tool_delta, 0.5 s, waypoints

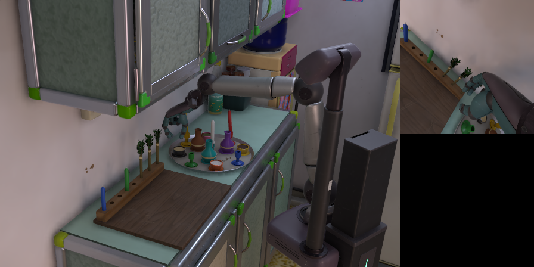R -70 772 1696, 0 100 2, -97 -1 25, 27, tips 15 25 125, 24 68 125, 6 68 125, -10 41 66, -21 39 59. Base. Camera 976, 1 41 91, 100 -3 0

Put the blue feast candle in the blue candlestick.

R697580519500501484501t500500500i500500500m500500500r500500500l500500500
